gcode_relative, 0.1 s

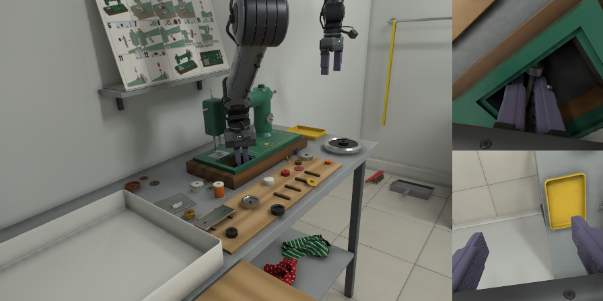R 159 -365 255, 0 0 -100, 0 100 0, 94. L 190 160 28, -1 -2 -100, 75 67 -2, 12. Base. Camera -430 854 449, 66 -66 -36, -73 -68 -7

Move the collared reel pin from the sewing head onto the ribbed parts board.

T2 G91 G1 X0.0 Y0.0 Z0.0 A0.0 B0.0 C0.0 S8.1
